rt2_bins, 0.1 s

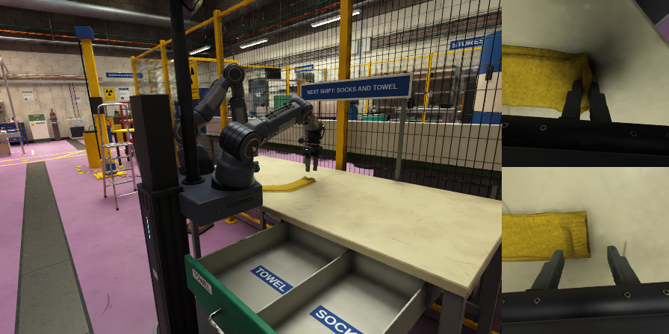R 629 -51 884, -12 -1 -99, 99 7 -12, 56. L 314 75 835, 8 -10 -99, -63 77 -13, 10. Base. Camera -467 -935 1249, 60 77 -24, 78 -62 -5

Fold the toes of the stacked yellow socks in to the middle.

0 128 128 128 128 128 128 124 128 128 128 127 127 128 244 128 128 128
